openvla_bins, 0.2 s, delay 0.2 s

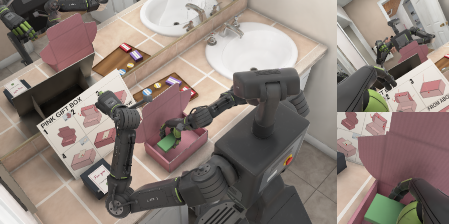R 1 121 1527, -25 79 56, -68 -56 48, 51, tips 15 11 124, 24 76 125, 6 76 125, -10 42 56, -22 42 51. L -213 -24 1346, -16 22 96, 63 78 -8, 50, tips 15 -15 124, 23 -79 125, 6 -79 125, -10 -40 66, -21 -39 60. Base. Camera 1356, -6 -63 -77

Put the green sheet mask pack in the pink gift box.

130 144 145 128 127 126 94 128 128 128 128 128 128 128 128 128 128 128 128 128 128 128 128 128 128 128 128 128 133 128 128 128 128 128 128 128 128 128 128 128 128 128 128 128 128 128 128
